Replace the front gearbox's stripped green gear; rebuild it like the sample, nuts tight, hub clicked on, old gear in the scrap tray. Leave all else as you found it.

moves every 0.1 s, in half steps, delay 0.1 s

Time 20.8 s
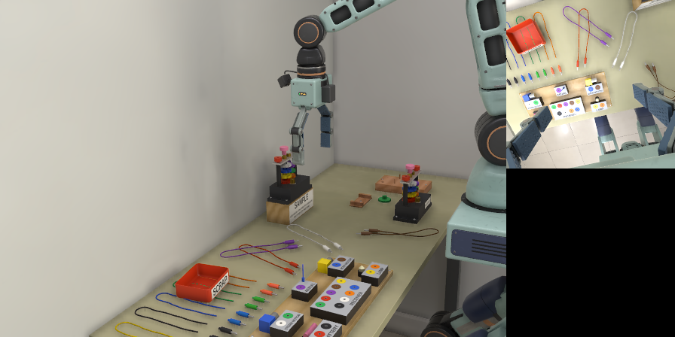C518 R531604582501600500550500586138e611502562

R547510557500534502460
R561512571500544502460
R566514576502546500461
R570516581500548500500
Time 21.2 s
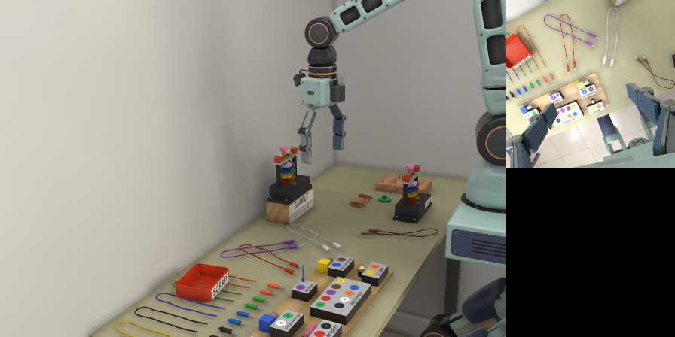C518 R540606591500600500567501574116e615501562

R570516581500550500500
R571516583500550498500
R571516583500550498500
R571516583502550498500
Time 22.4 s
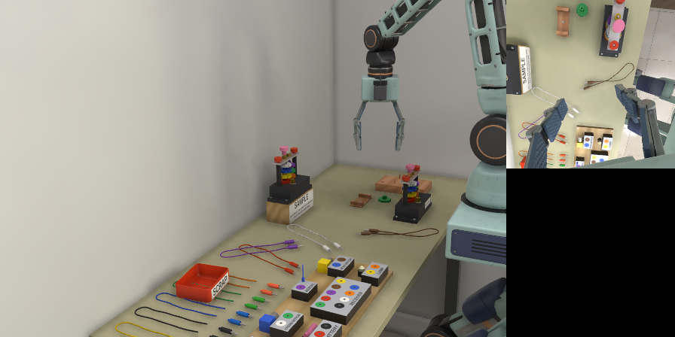C518 R582615640500600500598500480090e617502571

R515502519502510498500
hold
hold
R500500500500500500500
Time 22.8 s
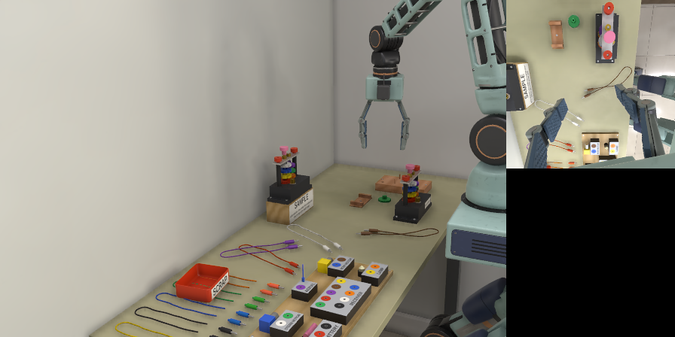C518 R585616644500600500596500471090e615502574

hold
R504502503500502500460
R525510518500508500460
R550520539500514500460
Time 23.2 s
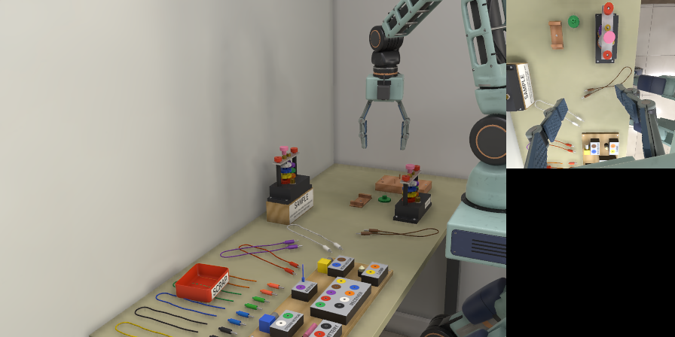C518 R585616644500600500596500471089e615502574

R566524552500518502465
R570526554500522500500
R568524552500520500500
R561524547500518500500
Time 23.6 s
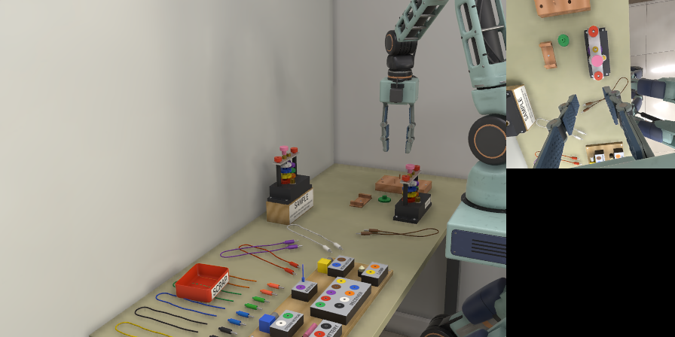C518 R598621654500600500591500458046e613504581

R543516534502514500500
R529510523502510498500
R514504511
hold
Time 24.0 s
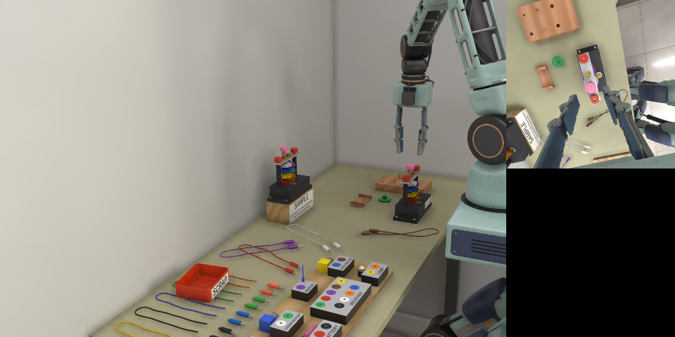C518 R609625662499600500586500449046e612507588

hold
hold
R496528497
R494554497
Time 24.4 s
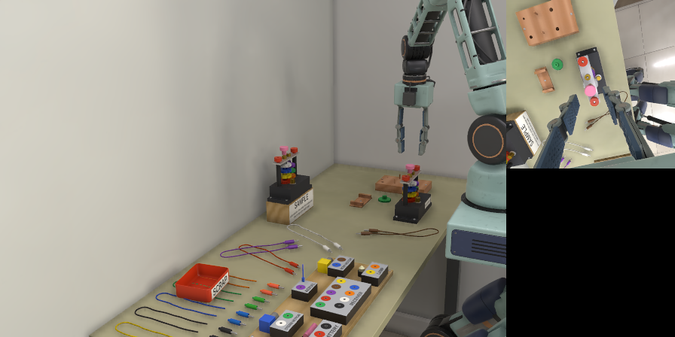C518 R609625662500600500586500448046e611507588

R496554497
R500532500
R500522500
R498518500
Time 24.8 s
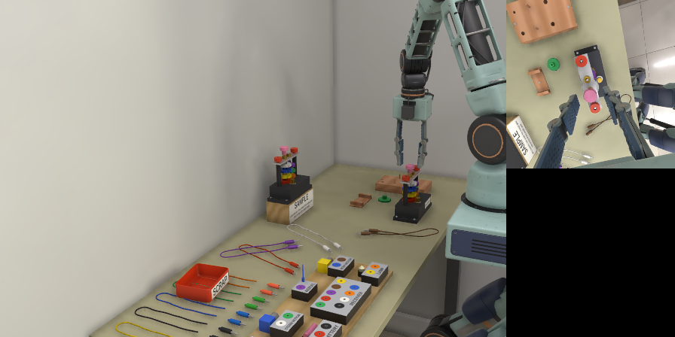C518 R609635662500600500586500448046e609510593

R500510500
hold
hold
R500500500500500500468
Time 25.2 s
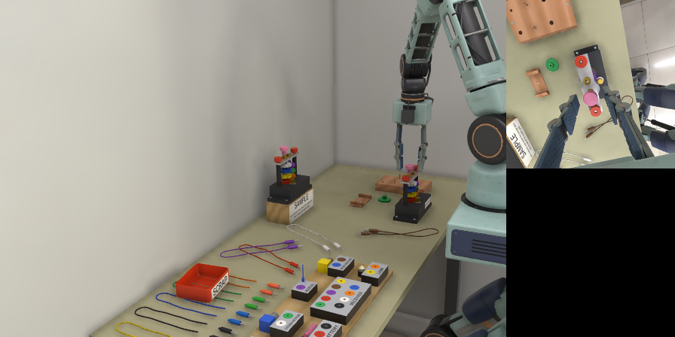C518 R609637662500600500586500448046e608510594

hold
hold
hold
hold
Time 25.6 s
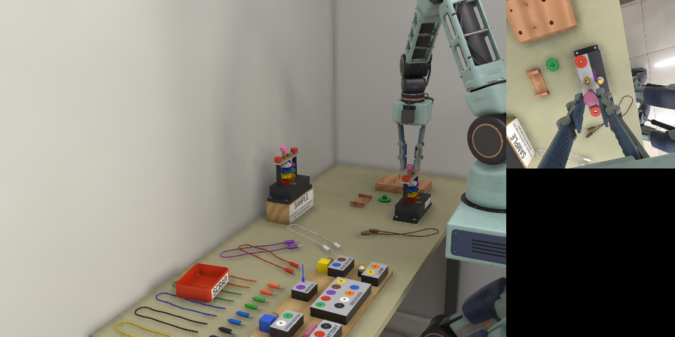C518 R609637662500600500586500448024e608510594

hold
hold
hold
hold
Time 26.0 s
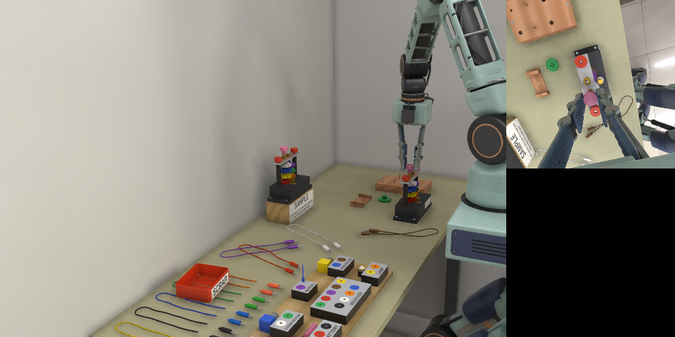C518 R609637662500600500586500448023e608510594

hold
R500496500
R500494500
R500490500
R500492500
R500490500
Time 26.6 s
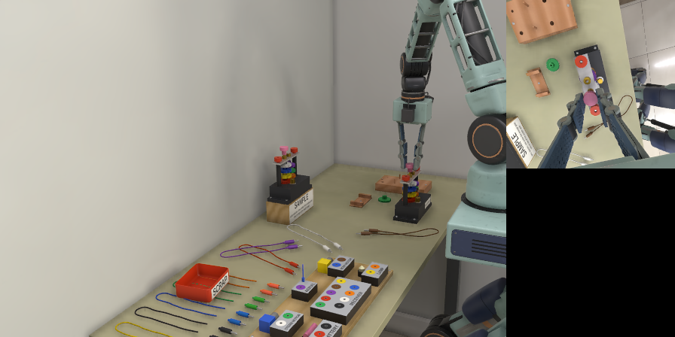C518 R609636662500600500586500448023e608510594

R500490500
R500482500
R501476504
R509478522
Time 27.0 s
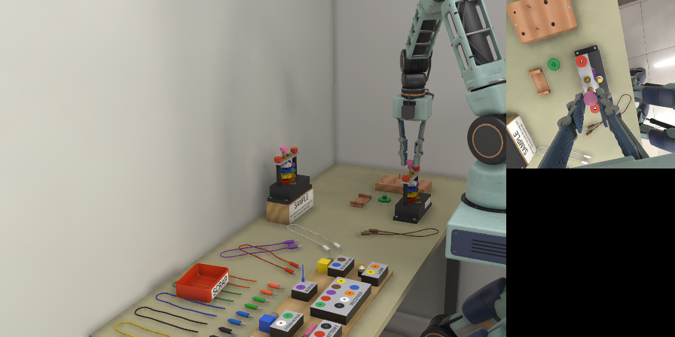C518 R609634662500600500586500449023e609509592

R519488546
R531502568
R538512587
R543522596
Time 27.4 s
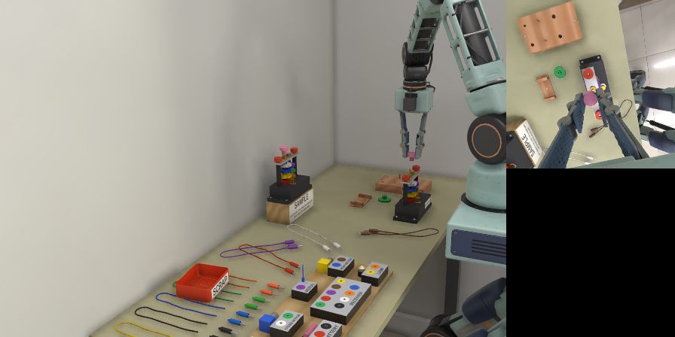C518 R612631671500600500586500448023e609512598

R541528596
R541534592
R540542590
R537550585
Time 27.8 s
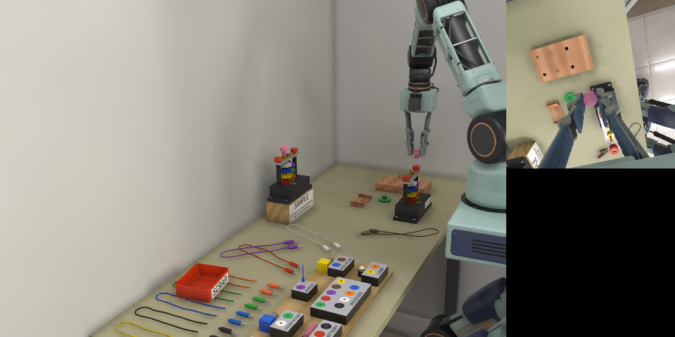C518 R621637692500600499586500448023e610524616

R535558581
R531570570
R523576555
R513568533
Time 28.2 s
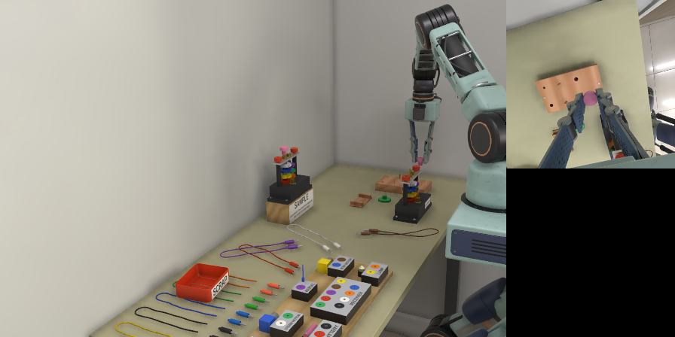C518 R629650709500600499586500448023e614541632

R506554515
R501536504
R500522502
R498512500
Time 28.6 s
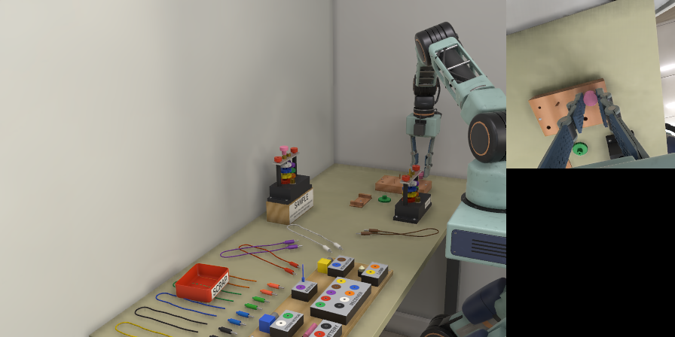C518 R631662714500600500586500448023e616550637

hold
hold
hold
R500504500
R500508500
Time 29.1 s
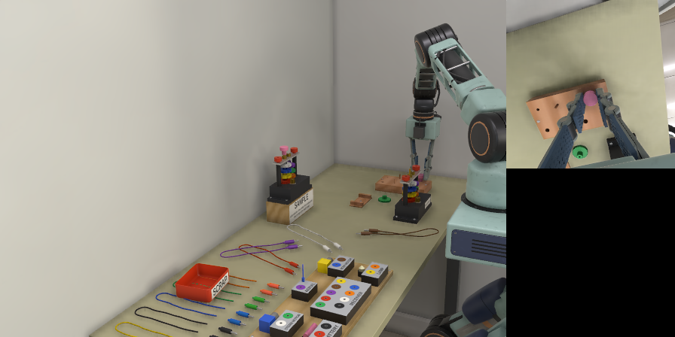C518 R631663714500600500586500448023e616551638

R500500500
hold
hold
hold
hold
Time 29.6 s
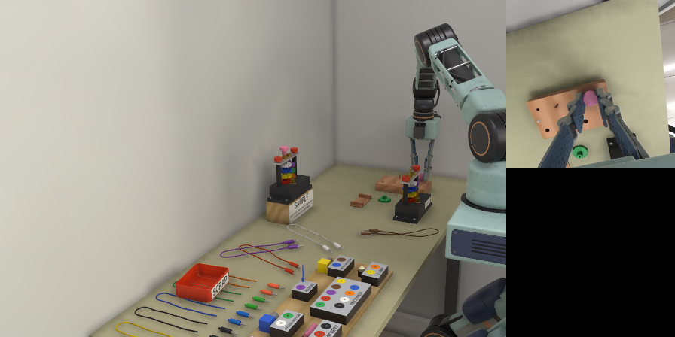C518 R631663714500600500586500448023e616551638

hold
R500500500500500500514
hold
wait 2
R502496500
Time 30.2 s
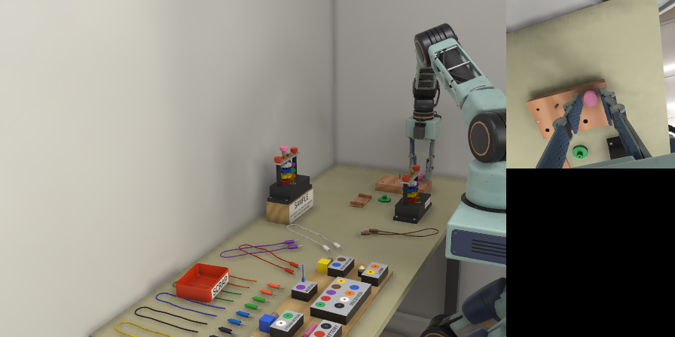C518 R631663714500600500586500448038e616551638

R502480500
R500460500500508500492
R497436495500540500500
R496420489500572500500
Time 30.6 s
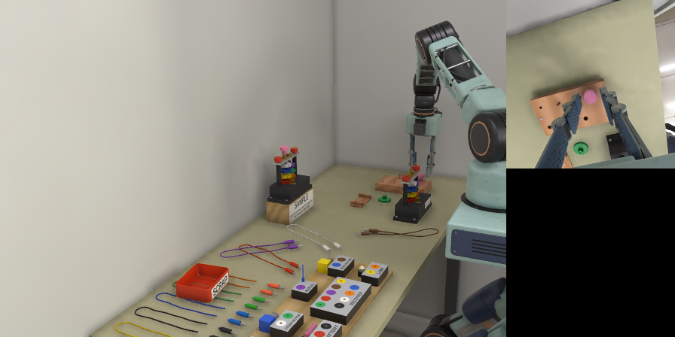C518 R631659714500600500584500446037e616549637

R493416483498592500500
R490422474498598502500
R487434467500596502500
R485442459500598500500
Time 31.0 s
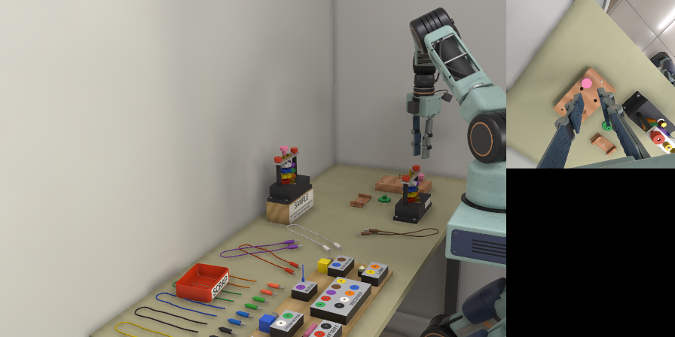C518 R630642710500600500536500407029e610540630

R482452452498598500500
R480460448498598500500
R479468444498596502500
R476476437498598502500
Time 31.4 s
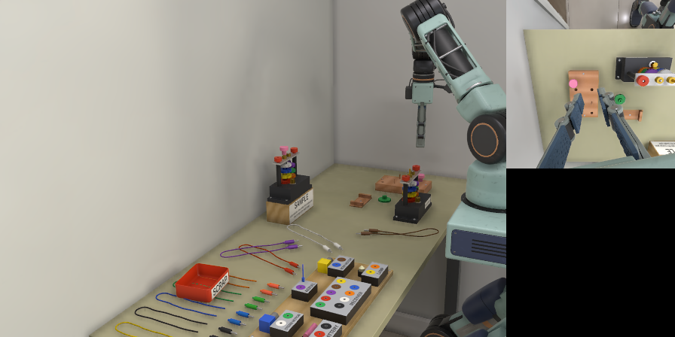C518 R626630700500600501464501407029e602531620

R476490435498596500500
R473502433498596500500e449486451
R475518433498594500500
R476534437498592500500
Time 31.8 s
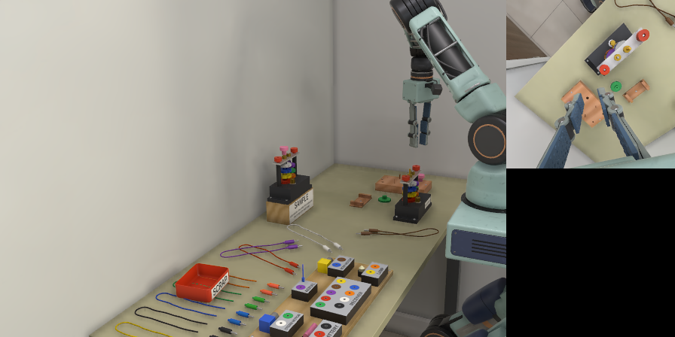C518 R620627686500600501410500456029e592525608

R483550457498576500500
R490558476498556500500
R498552489498530500500
R501536496500508500483
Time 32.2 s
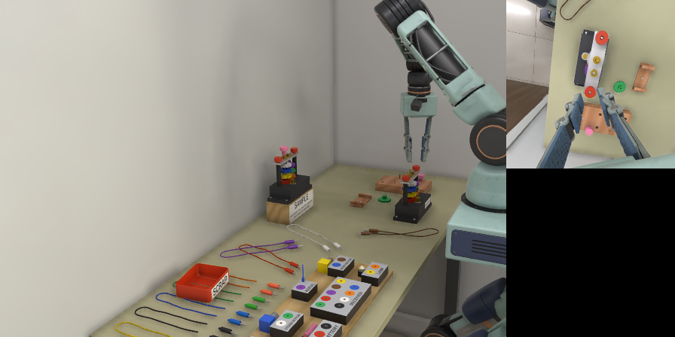C518 R617637676500600500401500512029e583528604

R500518500
hold
hold
hold
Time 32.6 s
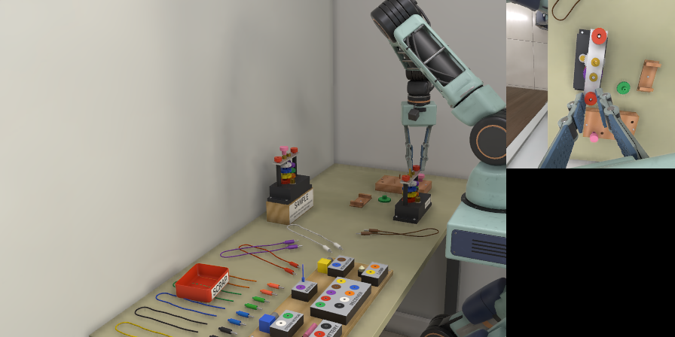C518 R617642675501600500401500516021e582530606

hold
hold
hold
R498500500500454502500
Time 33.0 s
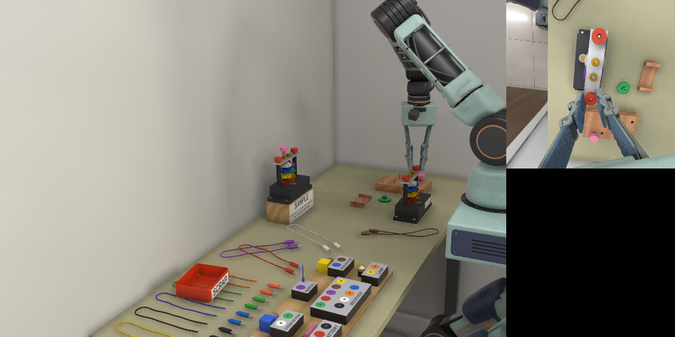C518 R617642675501600500401501516021e582530606

R498500500500410500500
R498500500500392500500
R498500502500390500500
R498500502500390500500
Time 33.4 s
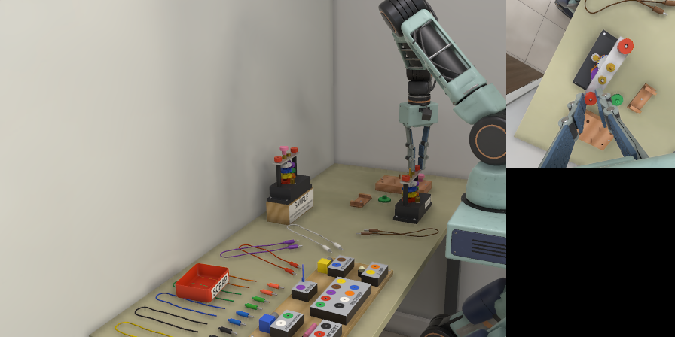C518 R617642675500600500407500464021e588526606

R498500500500388500500
R498500500500390500500
R498498500500388500500
R496498499500388500500
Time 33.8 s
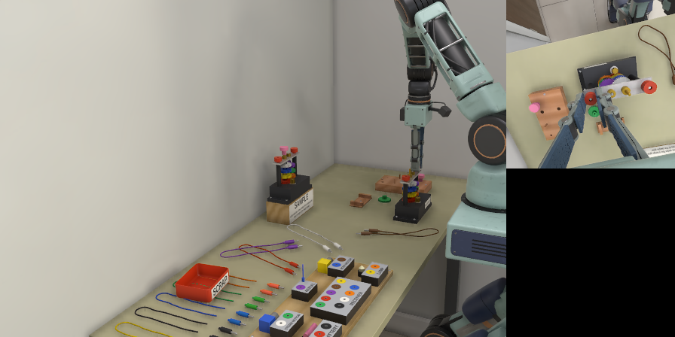C518 R617642676500600500462500407021e596522606

R496498499500390500500
R496498499500392500500
R498498498500392500500
R498498498500392502500
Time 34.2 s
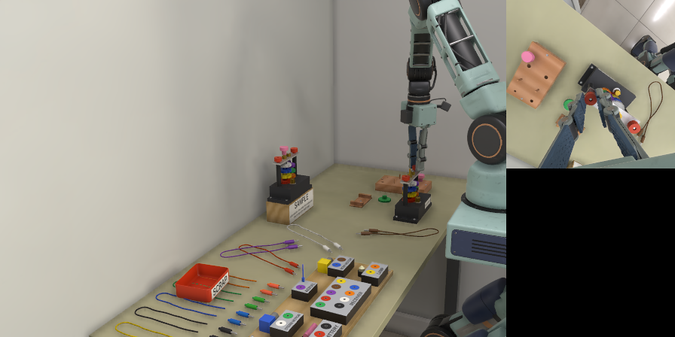C518 R617642676501600500543500410021e604519607

R498498498500390502500
R498498498500390500500
R498498498500390500500
R498498498498392500500
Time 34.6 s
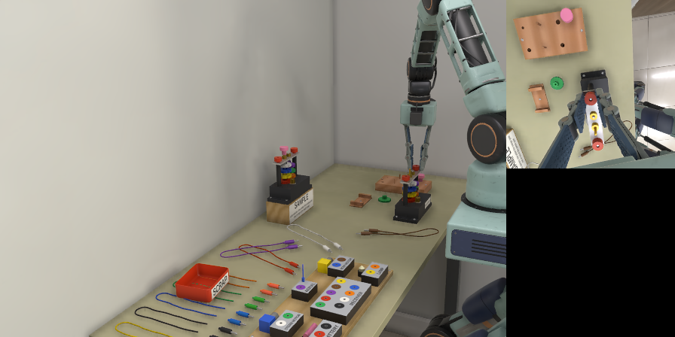C518 R617642676500600500595500469021e611517607

R501498496498390500500
R501498496500392500500
R501498496500390498500
R501498496500392498500
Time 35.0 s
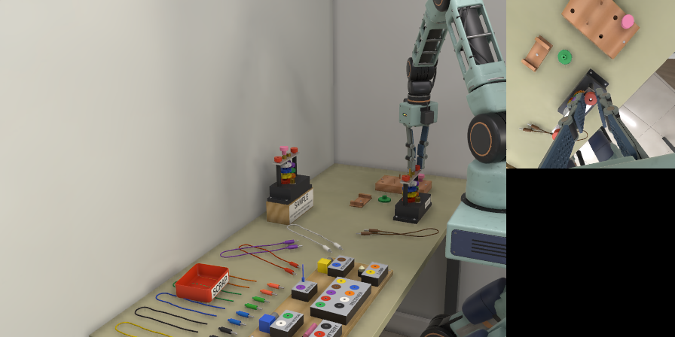C518 R616642676500600500587500549021e617516607

R502498498500390498500
R502498498500392498500
R502498498500392498500
R502498498500392498500
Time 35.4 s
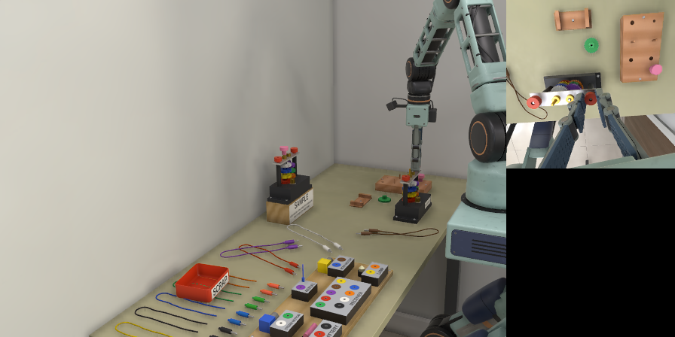C518 R616642676500600500524500597021e623516608

R504498499500392498500
R504498499500392498500
R504498501500392498500
R504498501500394498500
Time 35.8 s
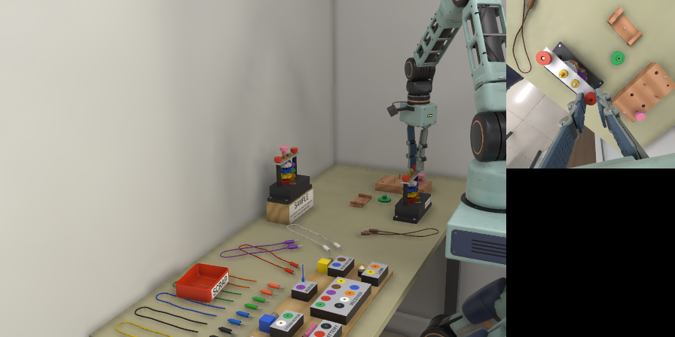C518 R616642675500600500445500584021e629516609

R504498501500394500500
R504498501500392500500
R504498501500400498500
R502498500500440498500e526504502
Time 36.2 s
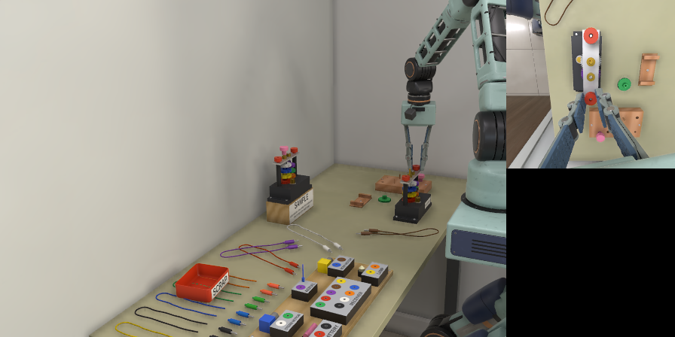C518 R616642675500600500401500517021e636517609

R502498502500480500500
R502498502500496500500
hold
hold
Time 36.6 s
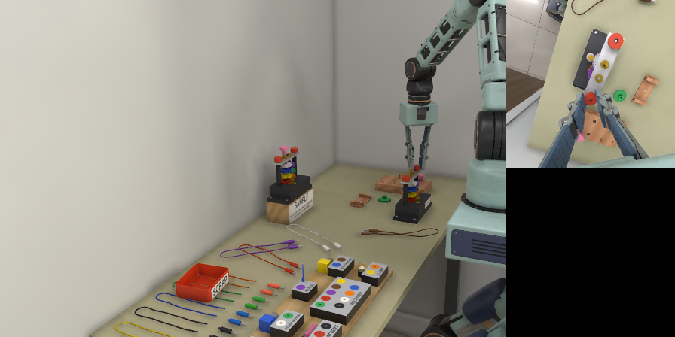C518 R616642675500600500401500489021e640518610

R502498500500520500510
R502498500500542500500
R500500500500572500500
R498500500500594500500
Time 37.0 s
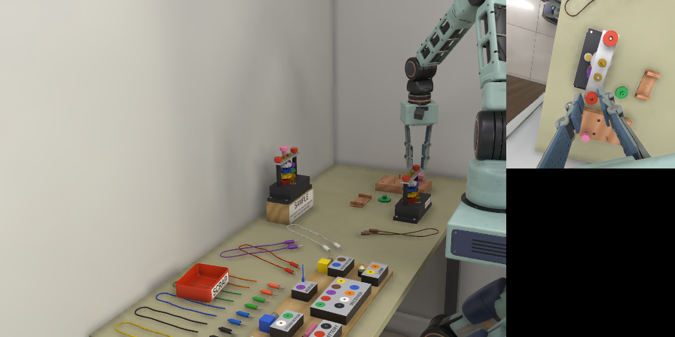C518 R617642675500600500400500504031e638517610

R500500500500606500500
R500500500500606500500
R500500502500608500500
R498500502500604500500
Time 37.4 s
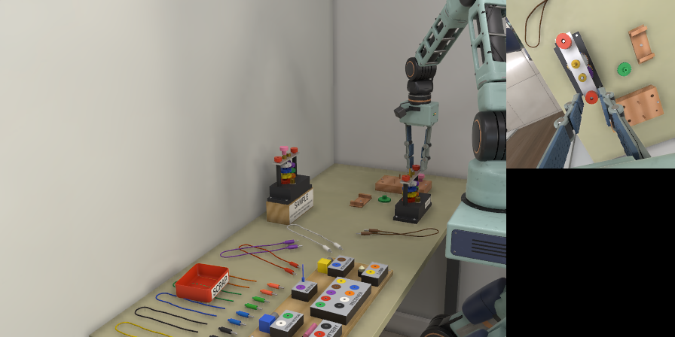C518 R617642675500600500431500572031e632516609

R500500500500608500500
R500500500500606500500
R500500500500608500500
R500500500500606500500
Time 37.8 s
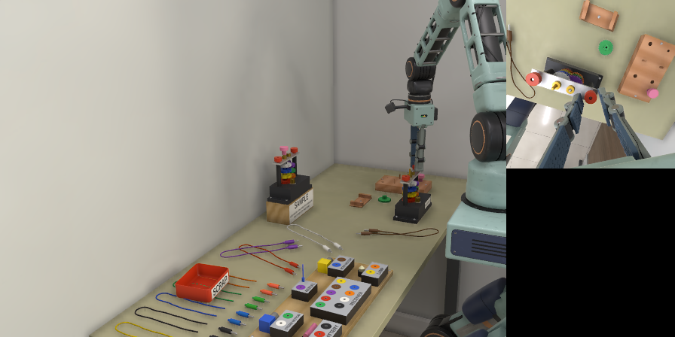C518 R617642675500600500505500600031e626516608

R500500500500608500500
R500500500500606500500
R498500500500606500500
R498500498500606500500
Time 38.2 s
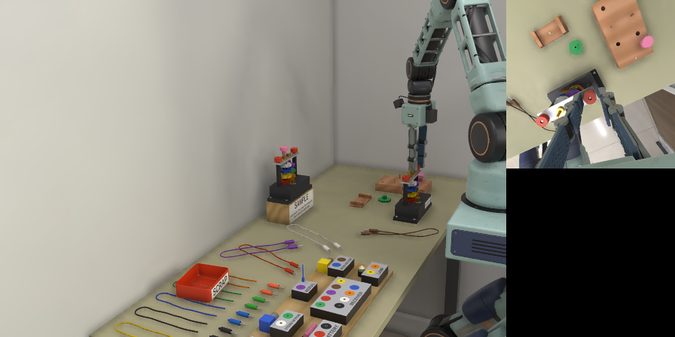C518 R617642676500600500576500565031e620516608

R500500498500608502500
R500500500500606502500
R500500500500606500500
R500500500500608500500
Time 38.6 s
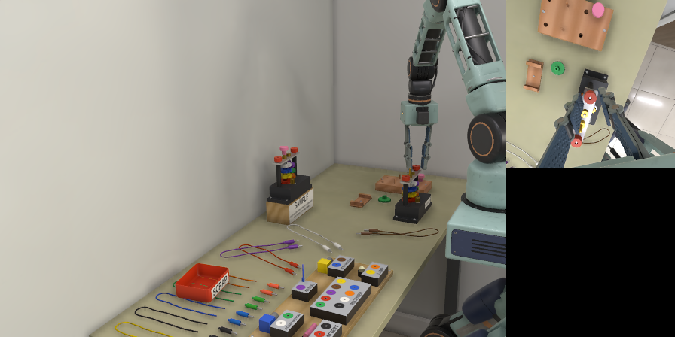C518 R617642675500600500600500490031e614516607

R500500500500606500500
R500502500500604500500
R498502500500608500500
R500500500500606502500
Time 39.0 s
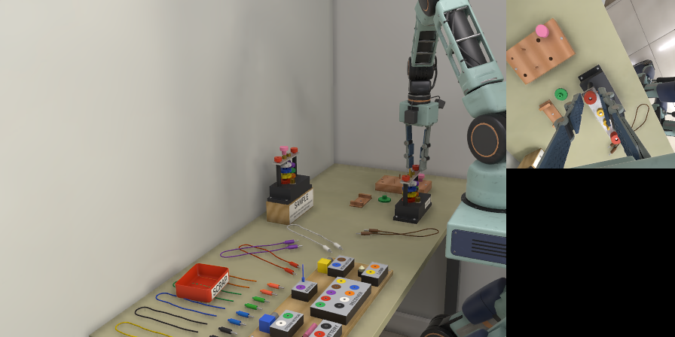C518 R617642675500600500561500421031e607517606

R500500500500608502500
R500500500500606500500
R500500500498606500500
R500500500500604500500
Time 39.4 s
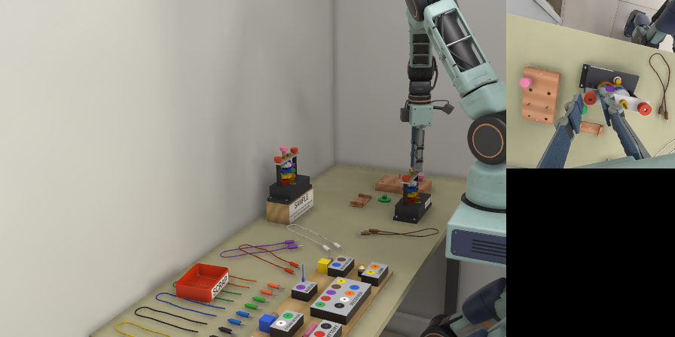C518 R617642675500600500484500401031e600520606

R500502500500606500500
R500500500500608500500
R500500500500608500500
R500500500500606500495
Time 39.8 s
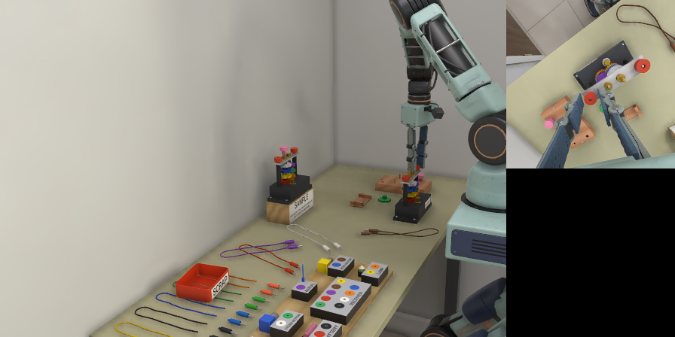C518 R617642676500600500417500444031e592524606

R500502500500608502500
R500502500500590502483
R500500498498516500500
R500500500500438498500
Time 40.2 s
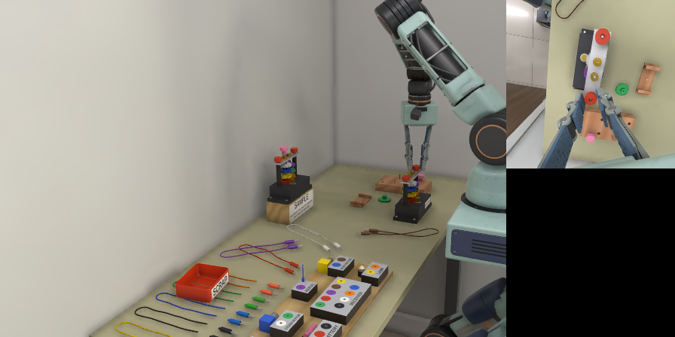C518 R617642675500600500401500517022e584528606

R500500500500402500500
R500500500500394500500
R500498500500396500500
R498498500500396500490
